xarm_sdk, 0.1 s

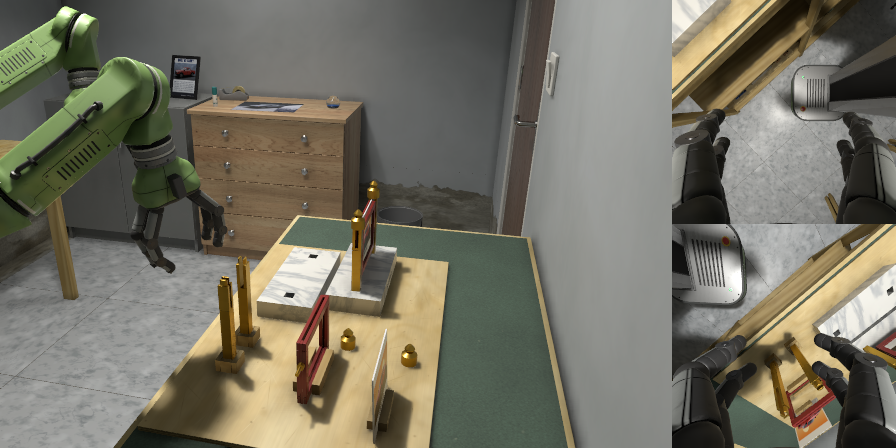R 341 -193 169, 21 0 -98, 97 9 21, 76, tips 18 -50 147, 18 42 147, -18 42 147, -18 -42 147. L 306 128 222, -1 -30 -95, -100 2 0, 126, tips 18 74 147, 18 -74 147, -18 -74 147, -18 74 147. Base. Camera 58 -990 549, 54 75 -38, 82 -58 1
right.set_servo_cartesian([341.5, -192.6, 169.1, 167.7, 1.3, 95.1])
right.set_gripper_position(509)
right.move_thumb(18.4, -49.6, 147.0)
right.move_index(18.4, 41.9, 147.0)
right.move_middle(-18.4, 41.9, 147.0)
right.move_ring(-18.4, -41.9, 147.0)
left.set_servo_cartesian([306.0, 128.5, 222.3, 179.9, -17.3, -91.3])
left.set_gripper_position(850)
left.move_thumb(18.4, 74.0, 146.6)
left.move_index(18.4, -74.1, 146.5)
left.move_middle(-18.4, -74.1, 146.5)
left.move_ring(-18.4, 74.1, 146.5)
base.move(0.0, 0.0, 0.0)

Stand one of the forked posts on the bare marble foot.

right.set_servo_cartesian([348.0, -193.3, 152.8, 168.7, 8.3, 113.3])
right.set_gripper_position(385)
right.move_thumb(18.4, -40.6, 147.0)
right.move_index(18.4, 29.9, 147.0)
right.move_middle(-18.4, 29.9, 147.0)
right.move_ring(-18.4, -29.9, 147.0)
left.set_servo_cartesian([306.2, 128.4, 222.3, 180.0, -17.3, -91.3])
base.move(-0.1, 0.1, 0.0)
